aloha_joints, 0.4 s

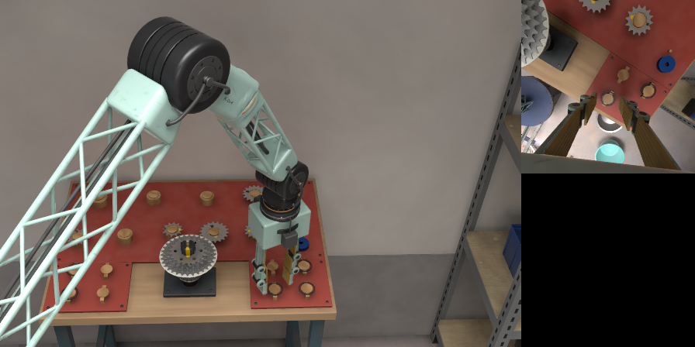R joints 44 48 103 0 29 -69, 588 -548 52, 0 0 -100, 41 -91 0, 57. Torso joints 156. Base. Camera -513 -428 1343, 76 -5 -65, -4 -100 3
[0.776, 0.837, 1.792, 0.002, 0.514, -1.198, 0.33, 0.156, 0.000, 0.000, 0.000]

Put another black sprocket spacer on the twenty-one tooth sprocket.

[0.775, 0.852, 1.792, 0.000, 0.498, -1.195, 0.33, 0.156, 0.000, 0.000, 0.000]
